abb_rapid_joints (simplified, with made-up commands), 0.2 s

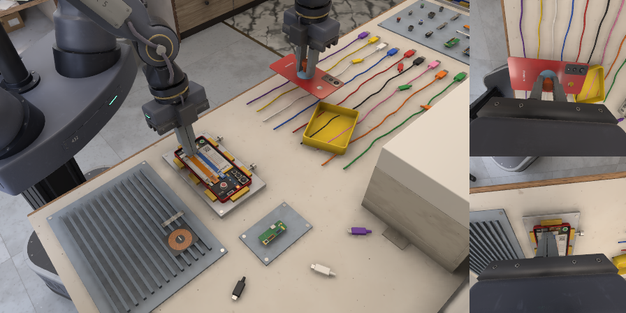R joints -48 47 -24 108 -19 33 73, 435 -32 831, 18 -9 -98, 46 89 0, 0. L joints 11 49 19 68 -37 70 -100, 592 235 879, 0 0 -100, 89 -46 0, 18. Torso joints 464. Camera 738 -456 1372, -29 60 -75, 92 39 -5
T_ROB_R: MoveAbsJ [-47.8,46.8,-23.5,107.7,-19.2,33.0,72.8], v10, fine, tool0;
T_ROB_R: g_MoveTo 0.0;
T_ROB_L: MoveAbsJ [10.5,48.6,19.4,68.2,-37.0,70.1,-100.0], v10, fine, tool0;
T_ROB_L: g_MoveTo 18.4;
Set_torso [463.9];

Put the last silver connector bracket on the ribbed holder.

T_ROB_R: MoveAbsJ [-48.0,46.3,-23.6,107.7,-19.2,33.3,72.8], v10, fine, tool0;
T_ROB_L: MoveAbsJ [10.5,48.6,19.4,68.3,-37.0,70.2,-100.0], v10, fine, tool0;
T_ROB_L: g_MoveTo 0.3;
